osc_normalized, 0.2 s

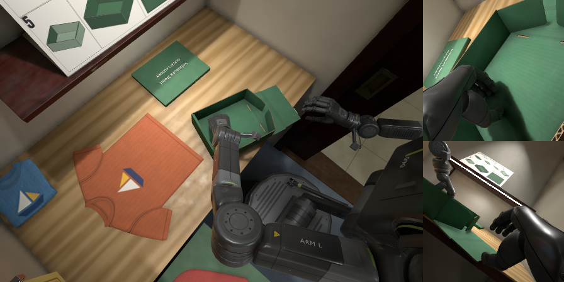R 315 -195 57, 77 27 -58, 54 19 82, 47, tips 15 16 124, 21 77 126, 4 78 125, -12 79 121, -27 80 109. L 529 79 17, 1 0 -100, -69 72 -1, 29, tips 14 -25 123, 21 -68 125, 4 -71 125, -13 -73 122, -28 -75 110. Base. Camera 368 413 857, 19 -31 -93, -76 -64 6

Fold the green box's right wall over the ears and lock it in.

[-0.004, -0.009, -0.103, 0.000, 0.000, 0.000, 0.03, 0.000, 0.000, 0.000, 0.000, 0.000, 0.000, 0.000, 0.000, 0.000, 0.000, 0.000, 0.000, 0.000, 0.000, 0.000, 0.000, 0.000, 0.000, 0.000, 0.000, 0.000, 0.27, 0.000, 0.000, 0.000, 0.000, 0.000, 0.000, 0.000, 0.000, 0.000, 0.000, 0.000, 0.000, 0.000, 0.000, 0.000, 0.000, 0.000, 0.000]
